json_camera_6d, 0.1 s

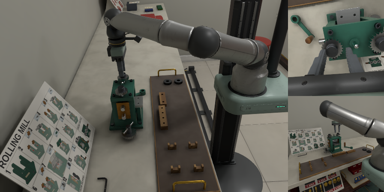R -94 -107 1044, 9 83 56, -4 56 -83, 39. Base. Camera 718, -7 -83 -56
{"arm": {"position": [-0.094, -0.107, 1.044], "rotation": [0.995, -0.047, -0.084, -0.043, 0.561, -0.827], "gripper": 0.039}, "base": [0.000, 0.000, 0.000]}

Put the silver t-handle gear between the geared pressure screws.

{"arm": {"position": [-0.094, -0.106, 1.003], "rotation": [0.984, -0.176, -0.003, 0.096, 0.551, -0.829], "gripper": 0.039}, "base": [0.000, 0.000, 0.000]}
